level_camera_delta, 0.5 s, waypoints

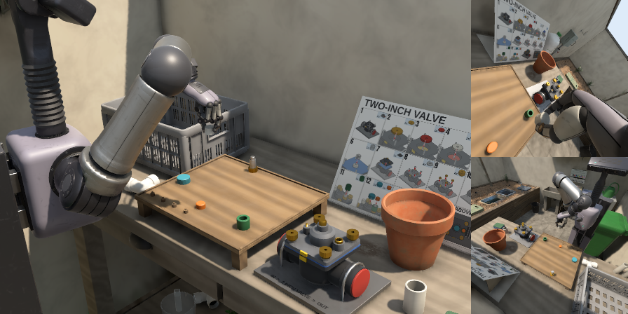R -81 486 1221, -1 100 0, 84 1 -55, 8, tips 13 25 104, 13 55 105, 5 38 53, -9 36 47. Base. Camera 768, -2 42 91, 100 4 0

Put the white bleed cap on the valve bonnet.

R611500397500576500492t501516495i502484495m500500500r500500500 B500500500
